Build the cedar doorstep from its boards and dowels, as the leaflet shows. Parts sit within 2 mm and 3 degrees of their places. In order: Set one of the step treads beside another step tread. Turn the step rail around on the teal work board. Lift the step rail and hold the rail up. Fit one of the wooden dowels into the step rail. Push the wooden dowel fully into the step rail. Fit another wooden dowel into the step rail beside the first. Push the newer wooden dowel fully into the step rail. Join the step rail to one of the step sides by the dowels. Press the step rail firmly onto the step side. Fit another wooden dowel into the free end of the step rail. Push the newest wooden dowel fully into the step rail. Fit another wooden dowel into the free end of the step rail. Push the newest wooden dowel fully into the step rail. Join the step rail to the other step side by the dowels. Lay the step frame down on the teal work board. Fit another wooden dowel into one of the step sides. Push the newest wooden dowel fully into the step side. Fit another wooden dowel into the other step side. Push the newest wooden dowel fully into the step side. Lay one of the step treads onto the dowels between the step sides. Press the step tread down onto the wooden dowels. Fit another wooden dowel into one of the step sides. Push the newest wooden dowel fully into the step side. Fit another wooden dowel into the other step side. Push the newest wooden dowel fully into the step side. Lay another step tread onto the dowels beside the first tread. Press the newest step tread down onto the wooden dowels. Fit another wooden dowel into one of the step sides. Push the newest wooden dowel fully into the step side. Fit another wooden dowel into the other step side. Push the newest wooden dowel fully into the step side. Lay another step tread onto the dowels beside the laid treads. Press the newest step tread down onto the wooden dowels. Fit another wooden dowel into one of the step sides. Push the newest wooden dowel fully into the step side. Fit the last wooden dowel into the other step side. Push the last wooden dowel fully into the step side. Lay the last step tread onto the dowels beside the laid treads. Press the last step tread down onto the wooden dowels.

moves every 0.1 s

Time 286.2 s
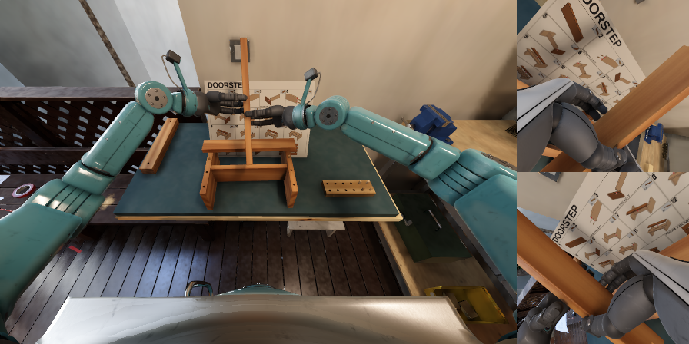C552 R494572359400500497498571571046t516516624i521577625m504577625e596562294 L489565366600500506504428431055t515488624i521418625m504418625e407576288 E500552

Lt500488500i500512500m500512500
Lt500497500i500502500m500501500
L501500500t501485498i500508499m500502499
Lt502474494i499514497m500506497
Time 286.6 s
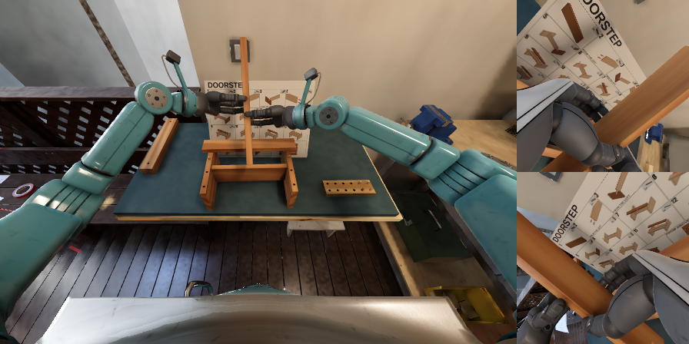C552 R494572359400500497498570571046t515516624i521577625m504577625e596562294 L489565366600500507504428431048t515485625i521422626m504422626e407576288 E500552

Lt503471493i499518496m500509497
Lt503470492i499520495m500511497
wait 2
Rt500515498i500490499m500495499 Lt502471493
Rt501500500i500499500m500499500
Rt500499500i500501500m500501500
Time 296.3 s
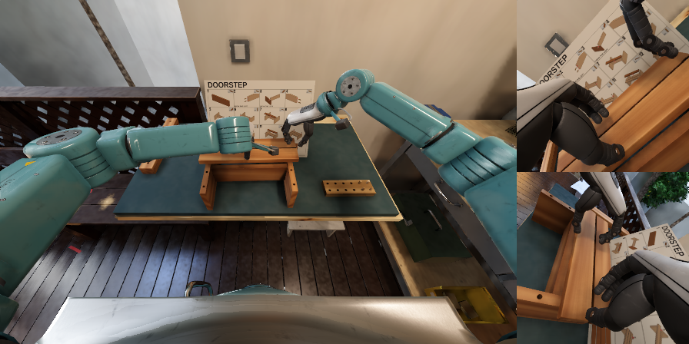C552 R530595357500600501409500542022t515528624i521566626m504565625e598556294 L490598353499598519498519402042t515482625i521425625m504425625e418556302 E500552

R492503493499513500500 L454499501492509500500t500490500i500505500m500505500e455489484
R497502498500518500500 L447499501491510501500t500496500i500505500m500505500e451486479
R500502499500522500500 L448498501491510501500t500497500i500504500m500504500e456487477
R500503500500526501500 L454498500492509500500i500502500m500501500e464488478
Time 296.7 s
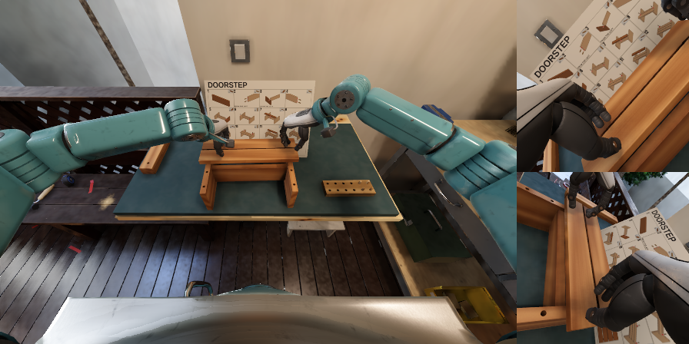C552 R528596355500600500422500563022t515528624i521566626m504565625e600557293 L469598353500600507484507401027t515474625i521433625m504433625e399551293 E500552

R500503500500528501500 L465499501494507500500t500490498i500506499m500503499e475492483
R501503500500528500500 L476500501496505500500t500498500i500501500m500501500
R500502501500526500500 L487500501497502500500t500492498i500506499m500504499
R500502500500523500500 Lt500503500i500498500m499500500
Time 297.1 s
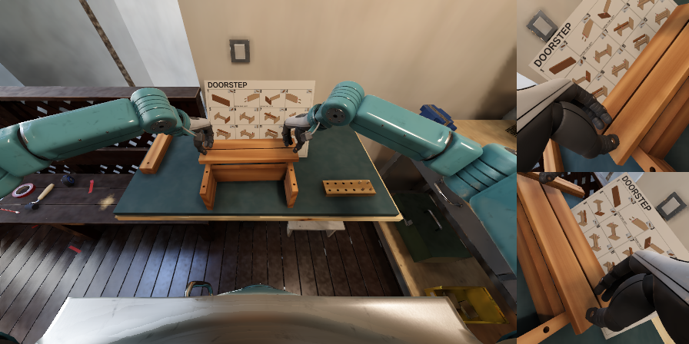C552 R528597355500600500453500588022t515528624i521566626m504565625e600558293 L458597353501600500477500403019t515469624i521436625m504435625e391549288 E500552

R500502500500517500500 Lm500499500
R500501500500512500500 Lt500504501
R500501500500507500500 L500500500
hold
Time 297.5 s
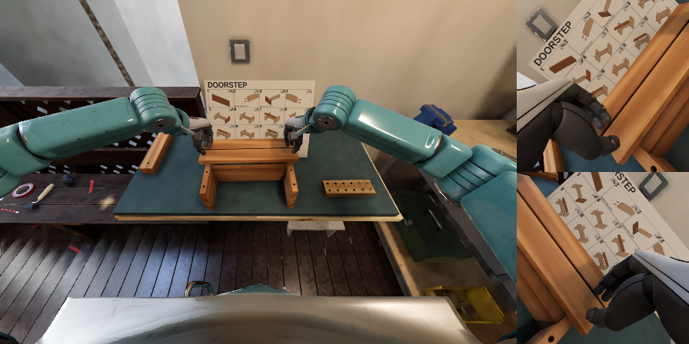C552 R528598355500600500471500596022t515528624i521566626m504565625e598560294 L458597353500600500477500403022t515472624i521435625m504435625e391549288 E500552

hold
R499505500 L499506500
R499511501 L499512500
R499512501 L499513500
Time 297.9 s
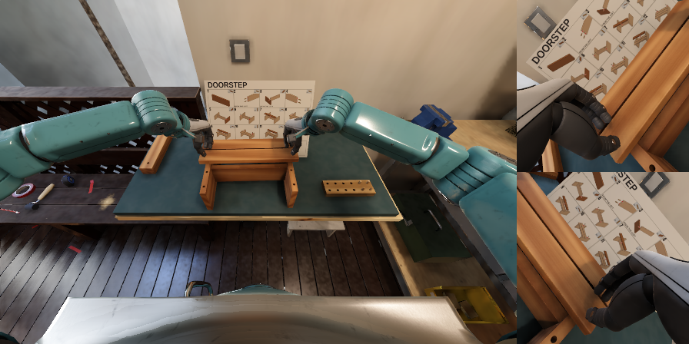C552 R528599355500600500471500596022t515528624i521566626m504565625e597561293 L457599353500600500477500403022t515472624i521434625m504434625e391550288 E500552

R500511500 L500511500
R500510500 L500510500
R500509500 L500509500
R500513500 L499511500
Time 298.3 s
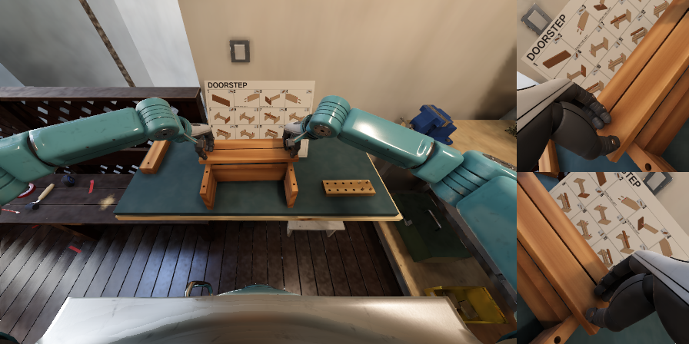C551 R528603356499600501471499596022t515528624i521565626m504565625e597562294 L457603353501600500477500403022t515471624i521434625m504434625e391551288 E500552

R500516500 L499515500
R500519500i501500500 L499519501
R501521500 L499520501
R501521500 L499520501499500501500i501501501
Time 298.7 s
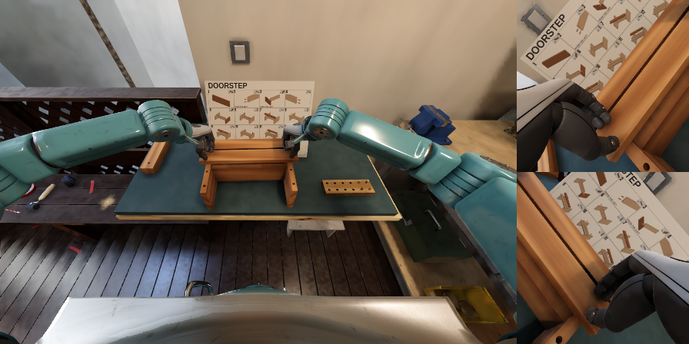C551 R528604356499600502471498596022t515529624i521565626m504566625e597563294 L457604354501600501477501403022t514471624i521434625m504434625e391552289 E500552

L499520501t501497500i500502500m500501500
Lt501490498i500505499m500503499
Rt501500501 Lt502483496i500509497m500505498
Ri500500499 Lt502484496
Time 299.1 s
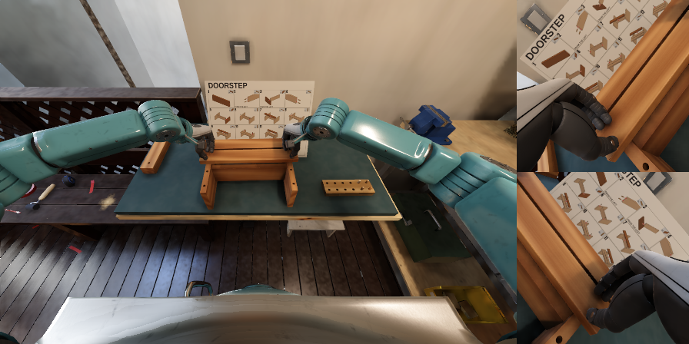C551 R528604356499600501471498596022t515529624i521565626m504566625e597563294 L458604354501600500477500403017t514470623i521439624m504437624e391552289 E500552

Li500505499
R501520502t502495502i500503500m501503500 L499518504t502508502i500489503m500493502
R501513502t502489502i500507501m501508500 L499510505t502517503i500484503m500489502
R501503502t502488502m501509500 L499500503t502521504i500481503m500487503
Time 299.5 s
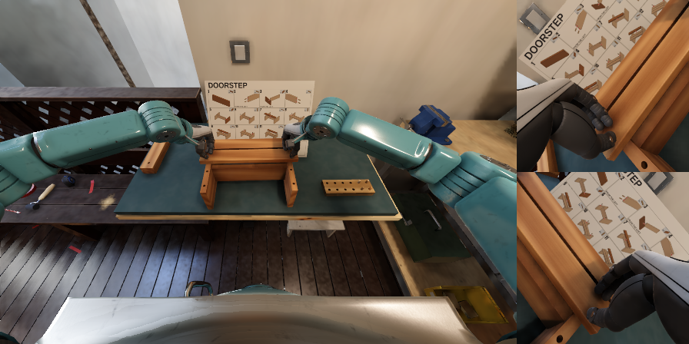C551 R528603356499600500471499596024t515529624i521568625m505568625e597563294 L458604354501600500477500403013t515466622i521440624m505435624e391552289 E500552

R501490501t502487501i500505500m500508499 L498488501t502522503i500482502m499488502
R500477498t501488501m500503500 L499475499t501516501i500487501m499492501e498486501
R500472498t500498499m499499500 L500472499t499500500i500498500m500499500e498484501
R500480499t499503499 L500480499t499493500i500504500m500503500
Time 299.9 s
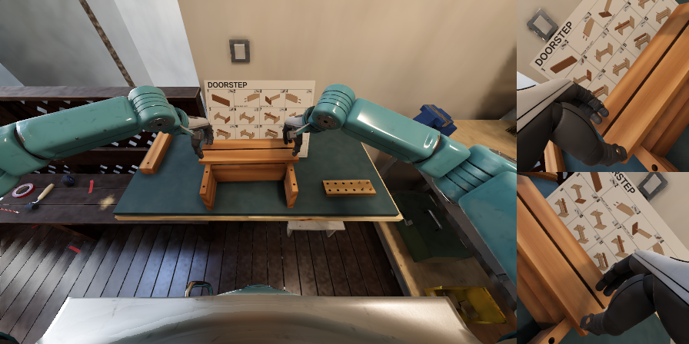C552 R528597355500600500471500596043t516517625i521573625m505575625e597559294 L457597353500600500477500403049t517487625i521422626m504424626e390548288 E500552

R500490501t499505499 L500491501
Ri500499500m500499500 Lt499495500
Lt499498499
hold
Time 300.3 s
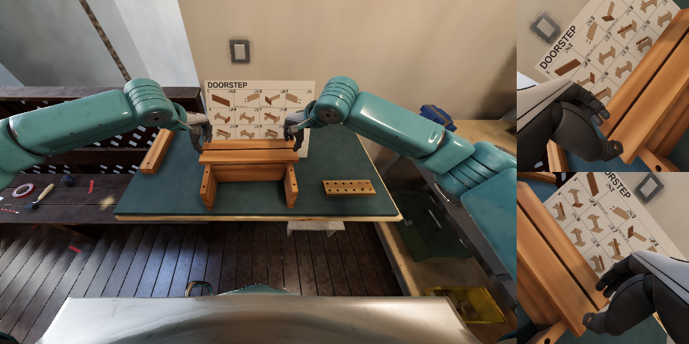C552 R528593355500600500471500596037t516521624i521572625m504573625e597558294 L457593353500600500477500403037t515479625i521427626m504427626e390547288 E500552

hold
Rt499497501i499505501m500496498
Rt499487502i497516502m500483488
Rt500475500i496526500m501472467
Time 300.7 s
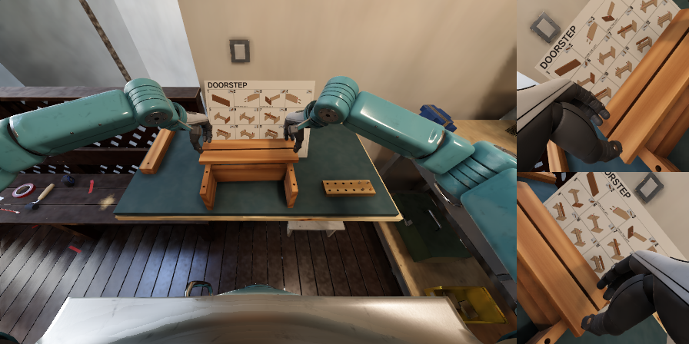C552 R528593355500600500471500596044t515514626i520582627m504561618e597558294 L457593353500600500477500403037t515479624i521427626m504427626e390547288 E500552

Rt500472498i495527498m502477458
Rt500478497i496518497m502488464
Ri498509498m501498481
Rm500500492
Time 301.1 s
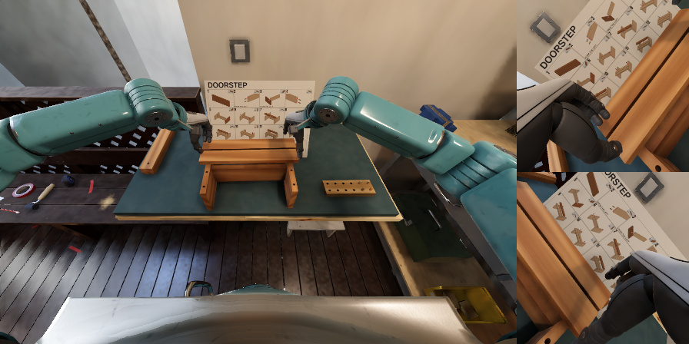C552 R528593355500600500471500596071t515488623i515605624m506544576e597558294 L457593353500600500477500403037t515479624i521427626m504427626e390547288 E500552

hold
R501500500t501502501i500498501m500500499 L498499500t500503500i500498500m500497500
R509500497500499500500t501508502i500492502 L491496500t500508500i500492500m500492500
R520500494t500512501i499489501e519496489 L481492501500501500500t500514500i500487499m500487499
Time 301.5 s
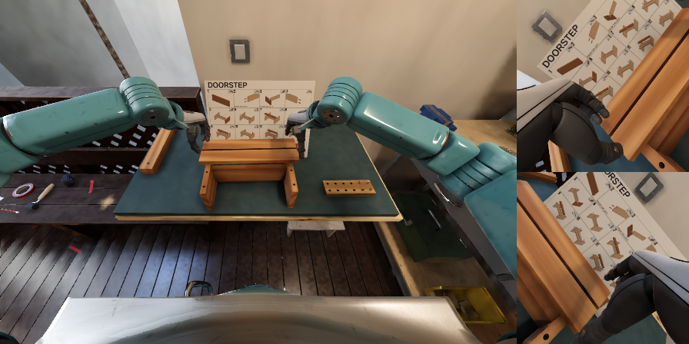C552 R529593354500600500471500596069t515490624i515602625m506544574e599558293 L456593353500600500477500403042t515481624i521425626m504424626e390546287 E500552

R534501489500498500500t500513501i500488501e530495481 L469486501500502500500t500515500i500485499m500485499
R545500486500497500500t500510500i500493499e538494472 L459481501500503500500i500490500
R554501483499496500500i500492499 L451478501500504500500
R558500482499496500500t500503498i500490499 L447476502500503500500
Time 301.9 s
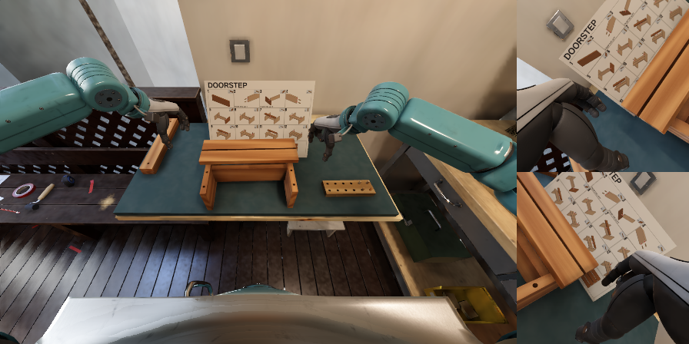C552 R551594348500600500466500594047t515504625i515587625m506544574e614556282 L436584354500600500472500404071t515496624i521410625m504410625e381542278 E500552

R560501482500496500500t500508499i500488500 L450478502500503500500
R560500482500496500500t500511500i500487500 L456480502500503500500
R559501482499496500500t500512500i500488500 L468486501
R557504483499496500500t500511500i500488500 L479491501
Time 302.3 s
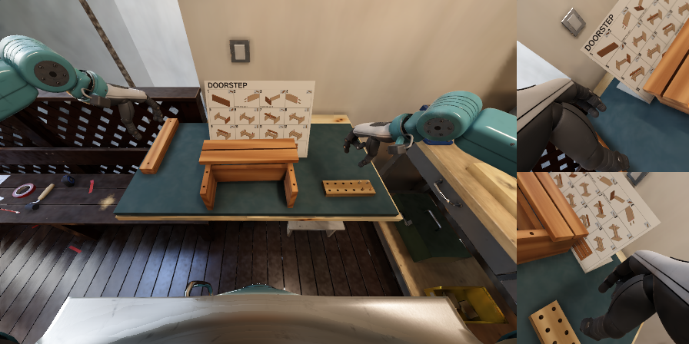C552 R576594340500600500461500592028t515515624i515572625m506544574e629550262 L419577354501600500469500405072t515496624i521410625m504410625e375540270 E500552

R550513485500497500500t500509500i500488500 L489496501500501500500
R541524488500498500500t500509500i500495500
R530539491t500510500i500495500
R521550494500499500500t500504500i500499500
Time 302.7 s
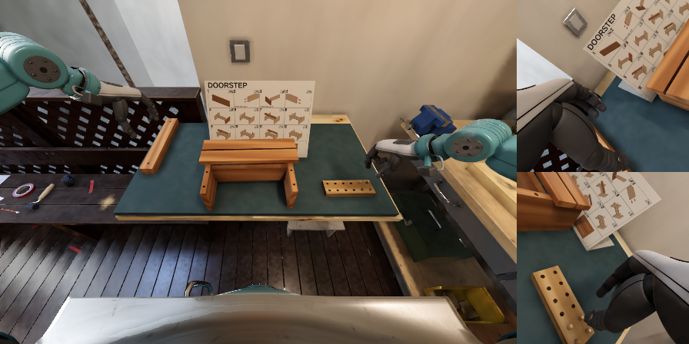C552 R592607335499600500458500591013t515526624i515564625m506544574e634546250 L418576354501600500468501405072t515496624i521410625m504410625e374539269 E500552

R515552496t500505499i501490498m500500499
R511547497t500501500i500499500m500499500
R507536497t500502499i500498499m500499500
R504523498t501513497i502491497m500500498
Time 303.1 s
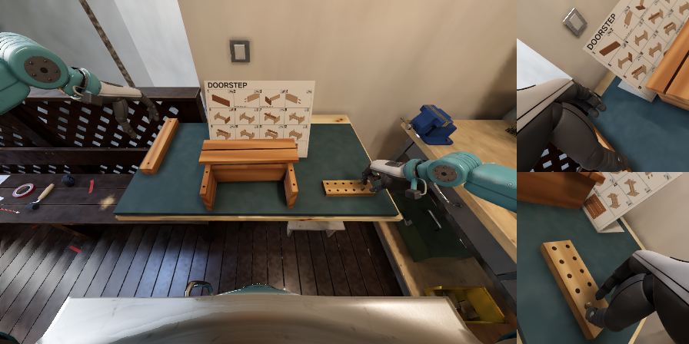C552 R597624334499600500458500591008t516529624i516560625m506543574e633551250 L418576354500600500468500405072t515496624i521410625m504410625e374539269 E500552

R502511499t500501500i500502500m500501500
R501504500t500503500i500499500
Rt501509497i501492497m500500498
Rt499498501i499504501m500500501
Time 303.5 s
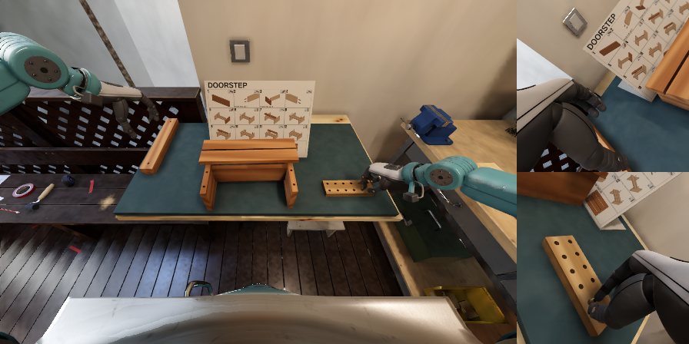C552 R597626334500600500458500591000t516538622i517553623m506544573e633552250 L418576354501600500468500405072t515496624i521410625m504410625e375539269 E500552

hold
Rm500500502
hold
hold
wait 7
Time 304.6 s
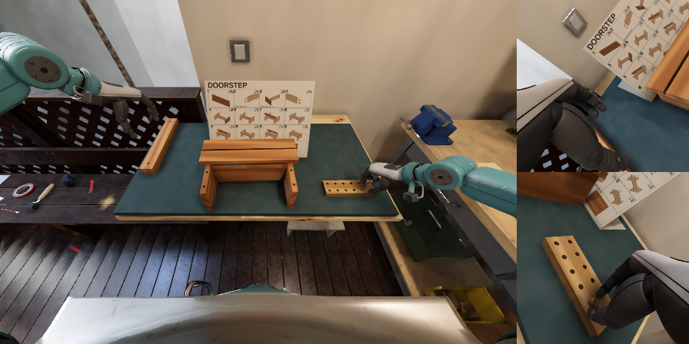C552 R597626334500600500458500591007t515531624i516561625m506544575e633552250 L418576354501600500468500405072t515496624i521410625m504410625e375539269 E500552

R498502503
R497505506500500499500
R498508505 L500500500
R500509502e498502506
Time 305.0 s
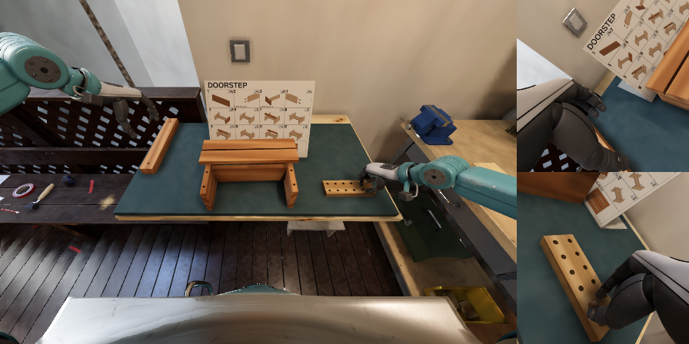C552 R596629335500600500458500591007t515531624i516562625m506544575e632554251 L418576354501600500468500405072t515496624i521410625m504410625e375539269 E500552

R500506500
hold
hold
R500500500t500503500i500499500
Rt500505500i500497500
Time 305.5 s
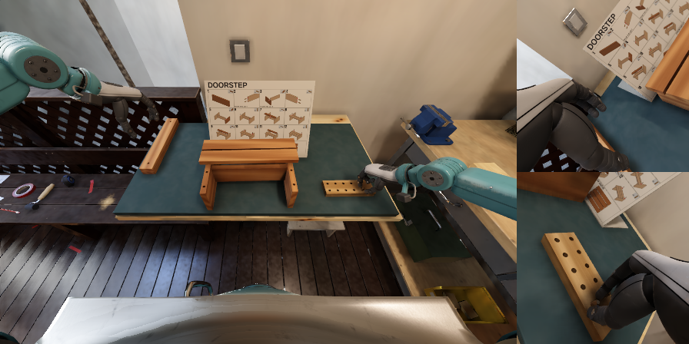C552 R596630335500600500458500591007t515531624i516561625m506544575e632554252 L418576354501600500468500405072t515496624i521410625m504410625e375539269 E500552

Rt500505500
Rt500505500i500496500
Rt500505500i500496500
Rt500504500
